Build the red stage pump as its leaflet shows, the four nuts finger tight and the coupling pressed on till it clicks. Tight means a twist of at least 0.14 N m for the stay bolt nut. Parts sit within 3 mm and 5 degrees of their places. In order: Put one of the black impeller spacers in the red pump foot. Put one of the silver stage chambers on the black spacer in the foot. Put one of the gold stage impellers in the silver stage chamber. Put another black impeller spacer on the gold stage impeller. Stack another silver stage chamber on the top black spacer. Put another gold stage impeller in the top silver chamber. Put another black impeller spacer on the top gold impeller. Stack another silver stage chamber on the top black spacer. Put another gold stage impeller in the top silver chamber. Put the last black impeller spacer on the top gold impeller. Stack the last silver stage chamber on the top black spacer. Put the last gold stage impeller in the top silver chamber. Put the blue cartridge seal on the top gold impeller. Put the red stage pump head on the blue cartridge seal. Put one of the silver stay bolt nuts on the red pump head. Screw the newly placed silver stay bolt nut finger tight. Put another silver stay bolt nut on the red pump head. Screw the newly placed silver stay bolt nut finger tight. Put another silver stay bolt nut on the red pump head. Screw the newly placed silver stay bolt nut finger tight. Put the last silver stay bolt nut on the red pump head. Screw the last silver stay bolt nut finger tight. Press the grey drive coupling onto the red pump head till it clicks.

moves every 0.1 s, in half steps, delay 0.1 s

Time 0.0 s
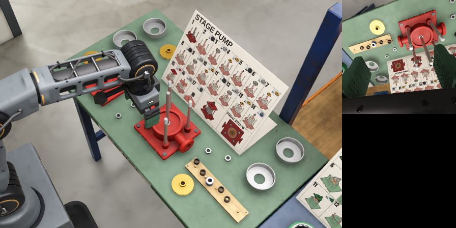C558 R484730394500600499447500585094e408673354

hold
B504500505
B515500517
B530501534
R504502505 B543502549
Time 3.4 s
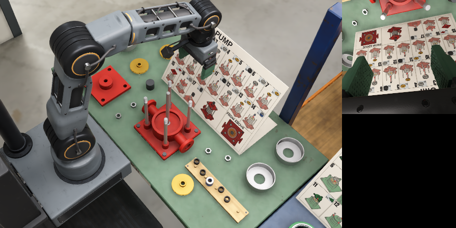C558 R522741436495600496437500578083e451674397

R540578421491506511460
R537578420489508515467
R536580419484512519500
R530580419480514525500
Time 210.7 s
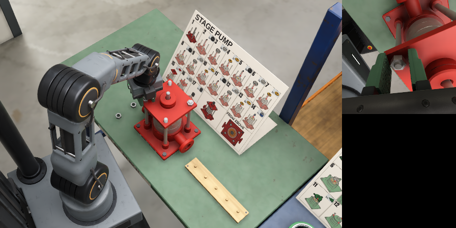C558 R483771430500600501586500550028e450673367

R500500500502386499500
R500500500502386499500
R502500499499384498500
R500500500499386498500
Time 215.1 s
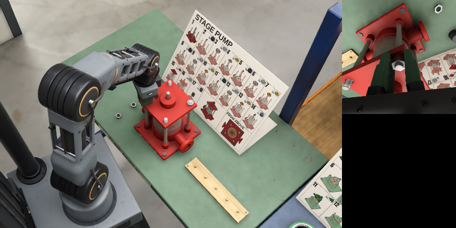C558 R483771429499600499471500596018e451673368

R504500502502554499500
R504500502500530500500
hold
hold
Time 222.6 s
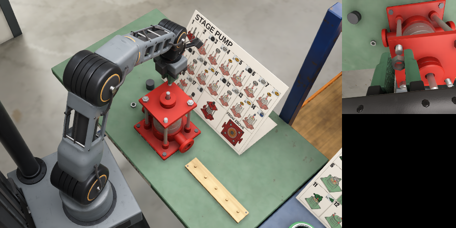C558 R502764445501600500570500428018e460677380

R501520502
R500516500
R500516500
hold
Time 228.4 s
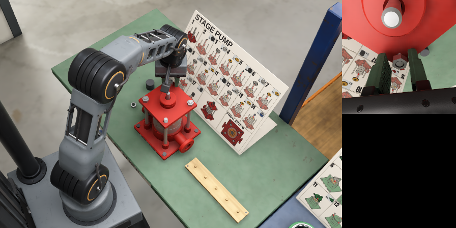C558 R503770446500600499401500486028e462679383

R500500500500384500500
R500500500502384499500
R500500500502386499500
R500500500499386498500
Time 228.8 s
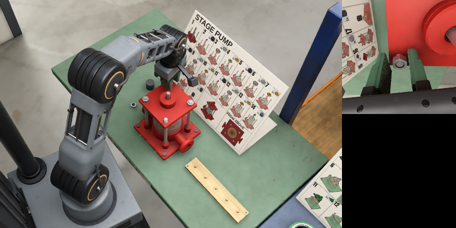C558 R503770446501600500447500415028e462679383

R500500500499394498472
R500500500500434500500
R502498499500476500500
R500500500
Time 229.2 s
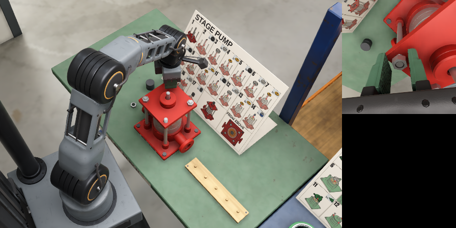C558 R503770446501600500516500401028e462679383

hold
hold
hold
hold
R500500500501550502500
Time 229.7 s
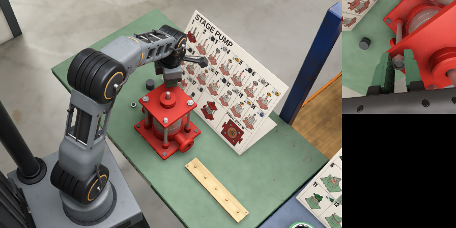C558 R503770446501600500518500402018e462678383

R500500500501598502500
R498500501500614500500
R498500501500614500500
R498500501501614502500
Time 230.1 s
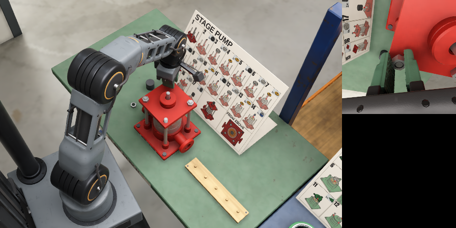C558 R503770445501600499452500413018e462679383

R498500501501616502500
R500500503501616502500
R500500503501614502500
R500500503501614502500
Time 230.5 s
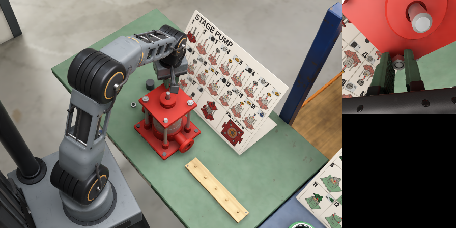C558 R502770445500600499402500481018e462679383

R500500503501616502500
R501500504501616502500
R503500503501616502500
R503500503503616500500
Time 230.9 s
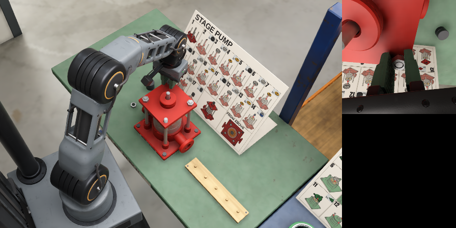C558 R502770445499600499422500563018e462679383

R503500503503616500500
R503500503501614502500
R503500503501614502500
R504500502503616500500
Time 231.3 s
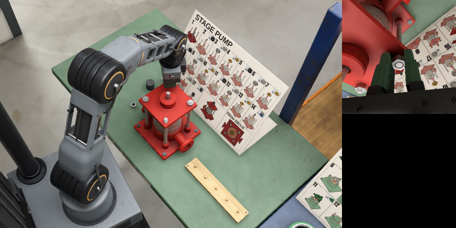C558 R502770445499600499498501600018e462679383

R503500500502616499500
R503500500500614500500
R503500500500614500500
R503500500500614500500
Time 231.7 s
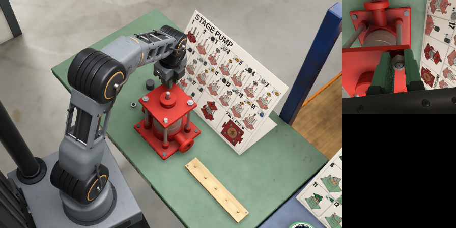C558 R502770446499600500576500566018e462679383

R502500499501616502500
R502500499500616500500
R502500499500606500510
R502500499500566500500
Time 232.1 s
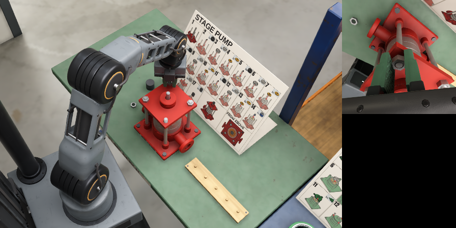C558 R502770446500600501599500485018e462679383

R502500499500524500500
hold
hold
hold
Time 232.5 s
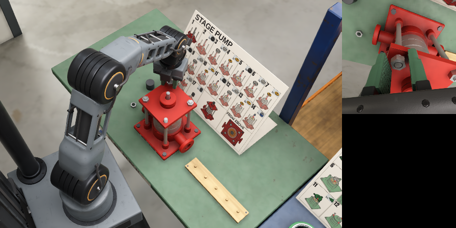C558 R503770446500600501594500465028e462678382

R500500500500492500500
R500500500500452500500
R500500500500408500500
R500500500500388500500
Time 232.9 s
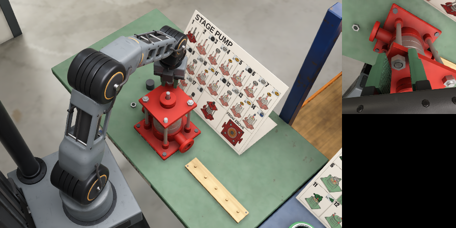C558 R503770446500600501600500490028e462678382

R500500500500386500500
R500500500499384498500
R500500500500384497500
R499500498500386500500
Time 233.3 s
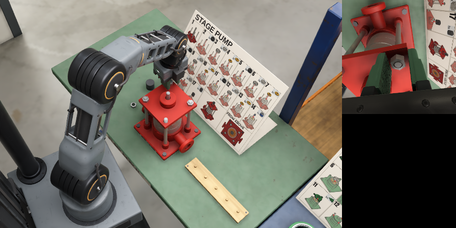C558 R503770446500600500572500570028e462679383

R499500498500384500500
R500500500500384500500
R500500500500386500500
R500500500499386498500
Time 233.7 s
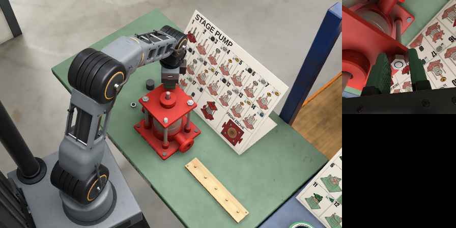C558 R502770446499600500493500600028e462679383

R500500500499386498500
R500500500500384500500
R500500500500384500500
R502500499500386500500
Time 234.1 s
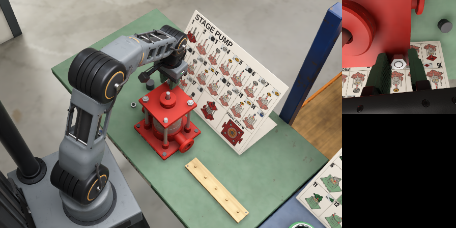C558 R502770446499600499419500558028e462679383

R500500500500386500500
R500500500502386499500
R500500500500384497500
R500498500499384498500
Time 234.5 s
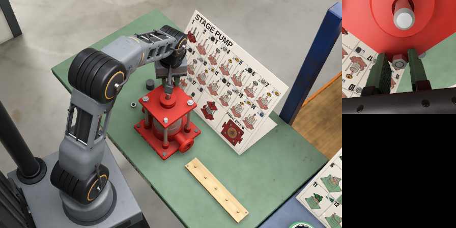C558 R503770446500600500403500476028e462679383

R500500500499384498500
R500500500500386500500
R500500500500386500500
R500500500500386500500
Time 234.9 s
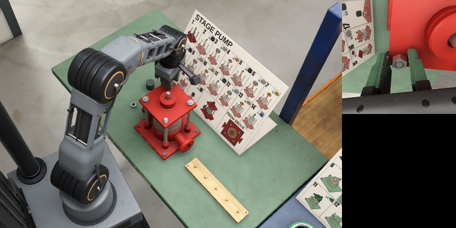C558 R502770446500600499457500410028e462679383

R500500500500394500472
R500500500502432499500
hold
hold
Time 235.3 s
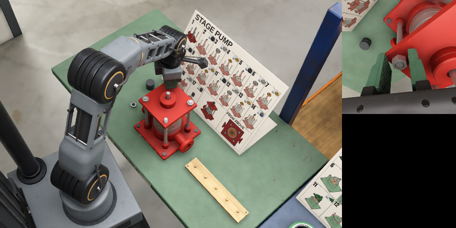C558 R502770446501600500517500402028e462679383

R500498500500500500500
hold
hold
hold
R500498500500548500500
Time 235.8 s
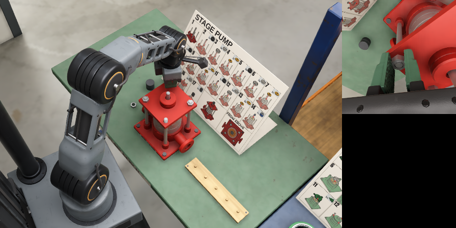C558 R502770445501600500518500402018e462679383

R500500500500598500500
R500500500501614502500
R500500500501614502500
R501500502501614502500
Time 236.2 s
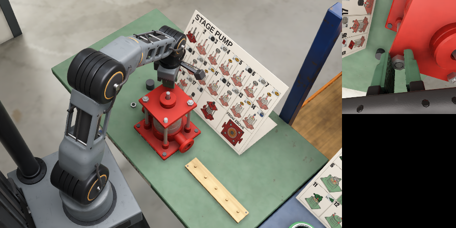C558 R502770445501600500461500408018e462679383

R501500502501614502500
R501500502501616502500
R501500502501616502500
R501500502501616502500
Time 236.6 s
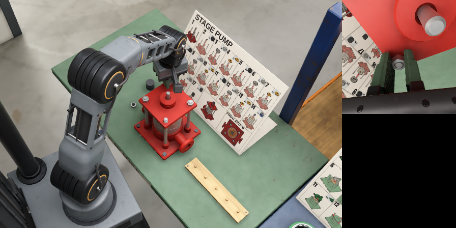C558 R502770445501600499404500470018e462679383

R501500502501614502500
R501500502501614502500
R501500502501616502500
R501500502501616502500
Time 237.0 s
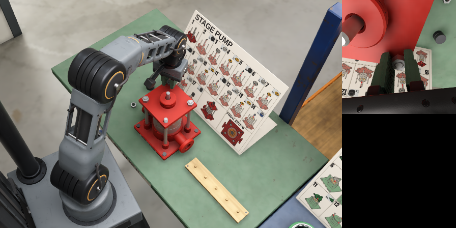C558 R502770445500600499416501554018e462679383

R501500502501616502500
R501500502501614502500
R501500502501614502500
R501500502503616500500
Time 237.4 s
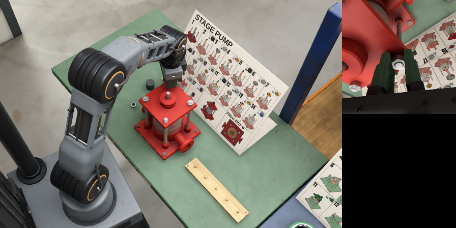C558 R502770445499600499487501599018e462679383

R501500502503616500500
R501500502501614502500
R501500502501616502500
R501500502500616500500
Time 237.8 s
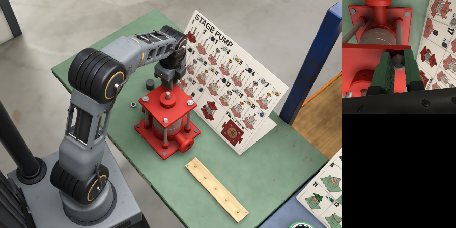C558 R502771445499600500568500574018e462679383

R501500502500614500500
R501500502503614500500
R501500502500608500510
R501500502500568500500
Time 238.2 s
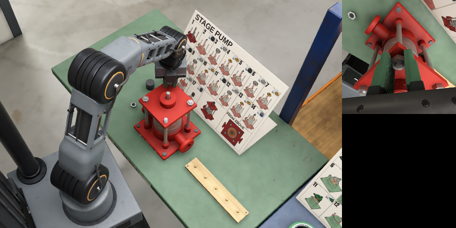C558 R502771446500600501600500496018e462679383

hold
hold
R499500498500492500500
R499500498500452500500
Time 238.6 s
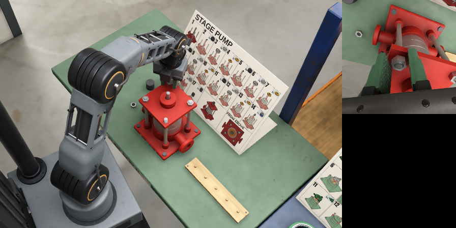C558 R503771446500600500594500466028e462679383

R500500500500408500500
R502500499500390500500
R502500499500386500500
R500500500500384500500
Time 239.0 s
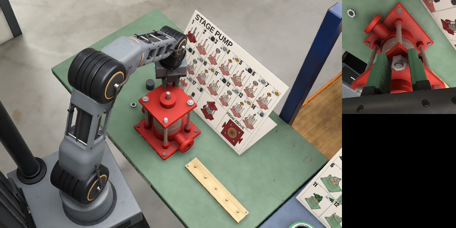C558 R503771446500600501598500522028e462679383

R500500500500384500500
R500500500502386499500
R500500500502386499500
R500498500499384498500
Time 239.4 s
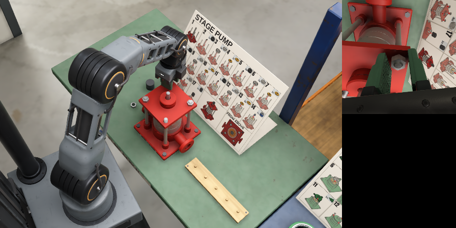C558 R503771446499600501546500589028e462679383

R500500500499384498500
R499500498500384500500
R499500498500386500500
R502500499499386498500
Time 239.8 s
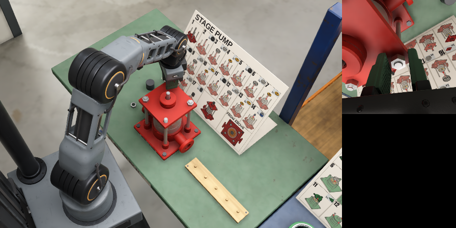C558 R502771446499600500461500592028e462679383

R500500500499386498500
R500500500500384500500
R500500500500384500500
R500500500500386500500
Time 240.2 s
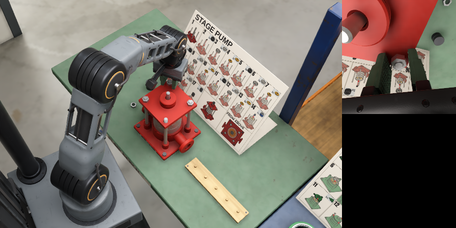C558 R502770446500600499404500529028e462679383

R500500500500386500500
R500500500502384499500
R500500500502384499500
R500500500499386498500
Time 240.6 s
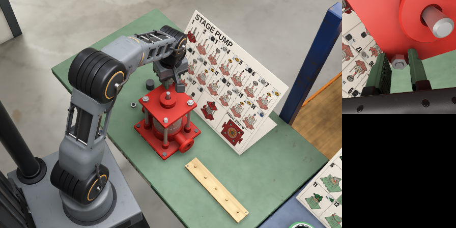C558 R502771446500600500416500445028e462679383

R500500500499386498500
R500500500500386500500
R502498499502392499472
R502498499502432499500
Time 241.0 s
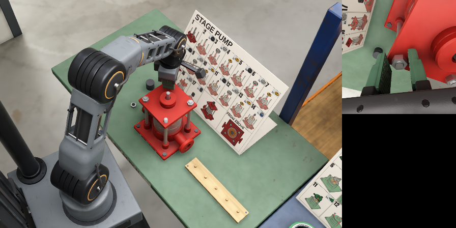C558 R502771446500600499487500401028e462679383

R500500500
hold
R500500500500500500500
hold
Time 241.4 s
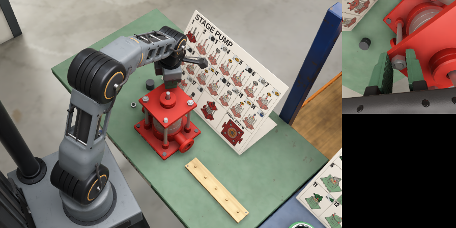C558 R503771445501600500517500401019e462679383

hold
hold
R500500500500548500500
R500500500500596500500
R500500500501614502500
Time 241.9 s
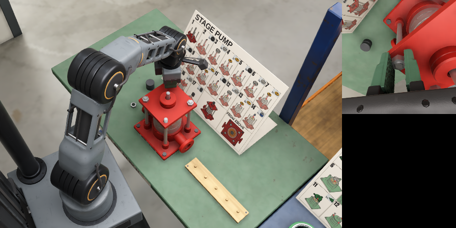C558 R503771445501600500503500400018e462679383

R500500500501614502500
R500500500500614503500
R501500502501616502500
R501500502500616500500
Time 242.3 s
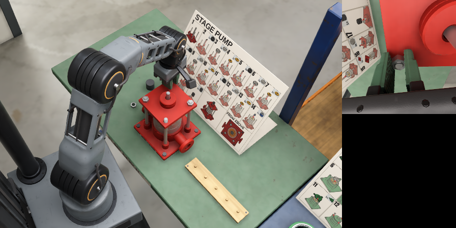C558 R502771445500600499426500433018e462679383

R501500502501616502500
R501500502501614502500
R501500502501614502500
R501500502501614502500
